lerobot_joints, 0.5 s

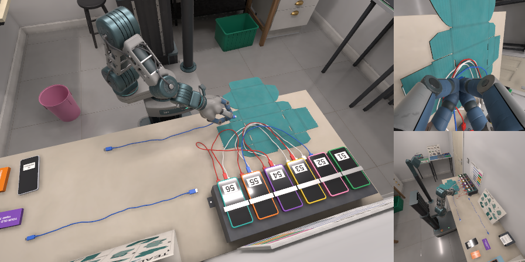R joints 84 -118 14 127 -35 0 10, 329 235 920, 11 76 -64, 77 35 54, 0, tips 0 -9 158, 9 0 158, 0 9 158, -9 0 159. Torso joints 520. Base. Camera 779 -64 1668, -47 17 -86, 29 96 2
{"j1.pos": 83.5, "j2.pos": -117.7, "j3.pos": 13.8, "j4.pos": 127.1, "j5.pos": -34.5, "j6.pos": 0.3, "j7.pos": 10.5, "grip.pos": 0, "thumb_x.pos": 0.0, "thumb_y.pos": -8.5, "thumb_z.pos": 158.3, "index_x.pos": 9.1, "index_y.pos": 0.0, "index_z.pos": 158.2, "middle_x.pos": 0.0, "middle_y.pos": 8.7, "middle_z.pos": 158.4, "ring_x.pos": -9.3, "ring_y.pos": 0.0, "ring_z.pos": 159.0, "t1.pos": 519.9, "forward.pos": 0.0, "left.pos": 0.0, "turn_left.pos": 0.0}

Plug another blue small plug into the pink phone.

{"j1.pos": 61.6, "j2.pos": -118.1, "j3.pos": 15.7, "j4.pos": 119.5, "j5.pos": -14.8, "j6.pos": -3.4, "j7.pos": 31.4, "grip.pos": 0, "thumb_x.pos": 0.0, "thumb_y.pos": 21.4, "thumb_z.pos": 136.3, "index_x.pos": -32.8, "index_y.pos": 0.0, "index_z.pos": 122.2, "middle_x.pos": 0.0, "middle_y.pos": -33.2, "middle_z.pos": 121.4, "ring_x.pos": 34.7, "ring_y.pos": 0.0, "ring_z.pos": 121.0, "t1.pos": 520.8, "forward.pos": 0.0, "left.pos": 0.0, "turn_left.pos": 0.0}
